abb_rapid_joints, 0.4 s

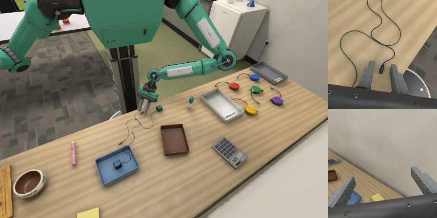R joints -26 41 59 121 117 -66 112, 409 -504 1268, 80 59 -12, 58 -71 40, 110. L joints 48 30 -117 124 -4 -61 -111, 285 -8 845, 35 -49 -80, -81 -59 1, 30. Torso joints 789. Camera 860 -180 1542, -58 31 -75, 41 91 6
T_ROB_R: MoveAbsJ [-25.5,40.9,59.5,121.0,116.6,-65.6,112.3], vmax, fine, tool0;
T_ROB_R: g_MoveTo 110.0;
T_ROB_L: MoveAbsJ [47.7,29.9,-117.2,124.2,-3.7,-61.0,-110.8], vmax, fine, tool0;
T_ROB_L: g_MoveTo 30.4;
Set_torso [788.9];

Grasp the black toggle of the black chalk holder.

T_ROB_L: MoveAbsJ [47.3,29.2,-117.1,122.6,-3.8,-60.1,-110.7], vmax, fine, tool0;
